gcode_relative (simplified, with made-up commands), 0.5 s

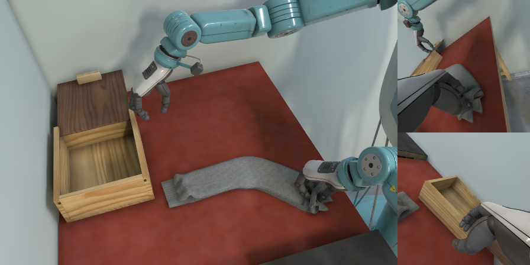R 727 -201 933, 0 0 -100, 99 16 0, 31, tips 15 24 124, 21 70 126, 4 69 125. L 401 74 837, 1 -1 -100, -67 74 -1, 8, tips 15 -36 125, 21 -58 126, 4 -58 125. Base. Camera 696 521 1575, -7 -69 -72, -98 19 -9

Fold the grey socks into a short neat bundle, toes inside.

T2 G91 G1 X-1.5 Y-1.8 Z0.4 A0.0 B0.0 C0.0 S0.0
T2 M100 (thumb) 0.6 -0.1 0.1
T2 M100 (index) 0.0 -1.1 0.5
T2 M100 (middle) -0.1 7.1 0.5
